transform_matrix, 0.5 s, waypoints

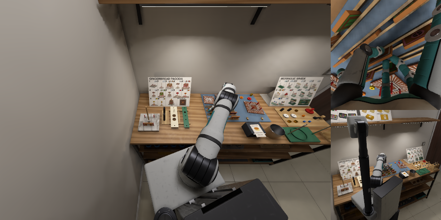R 477 -589 911, -10 -6 -99, 93 -35 -7, 21, tips 0 -19 147, 113 -36 129, 11 15 147, -10 14 146, -111 -36 131. Base. Camera 13 157 1761, 58 -22 -79, -35 -94 0
matrix: 0.341 0.935 -0.099 0.477 0.936 -0.348 -0.059 -0.589 -0.089 -0.072 -0.993 0.911; gripper: 0.021; thumb: 0.000 -0.019 0.147; index: 0.113 -0.036 0.129; middle: 0.011 0.015 0.147; ring: -0.010 0.014 0.146; little: -0.111 -0.036 0.131
base: 0.000 0.000 0.000

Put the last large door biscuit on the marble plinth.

matrix: 0.341 0.935 -0.099 0.477 0.936 -0.348 -0.058 -0.587 -0.089 -0.072 -0.993 0.911; gripper: 0.013; thumb: 0.000 -0.014 0.147; middle: 0.008 0.011 0.147; ring: -0.007 0.010 0.146; little: -0.113 -0.037 0.128
